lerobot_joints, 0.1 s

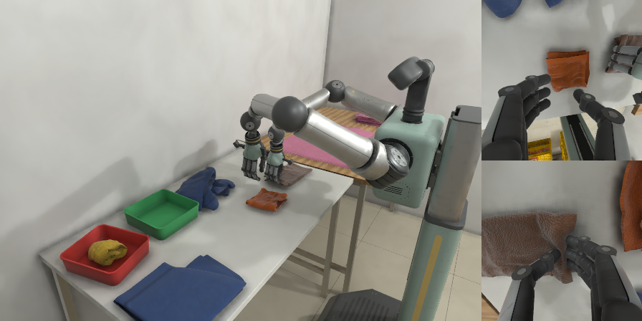R joints 111 1 -122 77 -68 26 81, 577 -21 38, 0 -8 -100, 10 99 -8, 4, tips 0 -11 145, 23 15 146, 0 11 146, -23 15 147. L joints 131 38 -126 100 -65 36 -123, 546 203 167, -2 -21 -98, -7 -98 21, 36, tips 0 28 145, 23 -26 147, 0 -26 146, -23 -25 146. Torso joints 617. Base. Camera -90 1233 764, 52 -75 -41, -82 -57 0
{"right_j1.pos": 110.8, "right_j2.pos": 0.7, "right_j3.pos": -121.9, "right_j4.pos": 77.4, "right_j5.pos": -68.3, "right_j6.pos": 25.5, "right_j7.pos": 80.8, "right_grip.pos": 3, "right_thumb_x.pos": 0.0, "right_thumb_y.pos": -10.6, "right_thumb_z.pos": 144.6, "right_index_x.pos": 23.0, "right_index_y.pos": 15.2, "right_index_z.pos": 146.5, "right_middle_x.pos": 0.0, "right_middle_y.pos": 11.2, "right_middle_z.pos": 146.1, "right_ring_x.pos": -23.0, "right_ring_y.pos": 14.7, "right_ring_z.pos": 146.8, "left_j1.pos": 130.8, "left_j2.pos": 38.2, "left_j3.pos": -126.1, "left_j4.pos": 99.7, "left_j5.pos": -65.0, "left_j6.pos": 36.2, "left_j7.pos": -123.4, "left_grip.pos": 29, "left_thumb_x.pos": 0.0, "left_thumb_y.pos": 28.2, "left_thumb_z.pos": 145.1, "left_index_x.pos": 23.0, "left_index_y.pos": -25.8, "left_index_z.pos": 147.0, "left_middle_x.pos": 0.0, "left_middle_y.pos": -26.0, "left_middle_z.pos": 146.4, "left_ring_x.pos": -23.0, "left_ring_y.pos": -25.3, "left_ring_z.pos": 146.2, "t1.pos": 616.8, "forward.pos": 0.0, "left.pos": 0.0, "turn_left.pos": 0.0}

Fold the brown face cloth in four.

{"right_j1.pos": 111.1, "right_j2.pos": 1.3, "right_j3.pos": -121.4, "right_j4.pos": 77.6, "right_j5.pos": -68.3, "right_j6.pos": 25.9, "right_j7.pos": 80.5, "right_grip.pos": 0, "right_thumb_x.pos": 0.0, "right_thumb_y.pos": -4.4, "right_thumb_z.pos": 142.2, "right_index_x.pos": 23.0, "right_index_y.pos": 15.0, "right_index_z.pos": 146.5, "right_middle_x.pos": 0.0, "right_middle_y.pos": 3.2, "right_middle_z.pos": 142.8, "right_ring_x.pos": -23.0, "right_ring_y.pos": 14.4, "right_ring_z.pos": 146.8, "left_j1.pos": 130.8, "left_j2.pos": 38.3, "left_j3.pos": -126.2, "left_j4.pos": 99.7, "left_j5.pos": -65.0, "left_j6.pos": 36.2, "left_j7.pos": -123.4, "left_grip.pos": 29, "left_thumb_x.pos": 0.0, "left_thumb_y.pos": 28.1, "left_thumb_z.pos": 145.2, "left_index_x.pos": 23.0, "left_index_y.pos": -26.2, "left_index_z.pos": 147.0, "left_middle_x.pos": 0.0, "left_middle_y.pos": -26.0, "left_middle_z.pos": 146.8, "left_ring_x.pos": -23.0, "left_ring_y.pos": -25.9, "left_ring_z.pos": 146.0, "t1.pos": 616.8, "forward.pos": 0.0, "left.pos": 0.1, "turn_left.pos": 0.0}
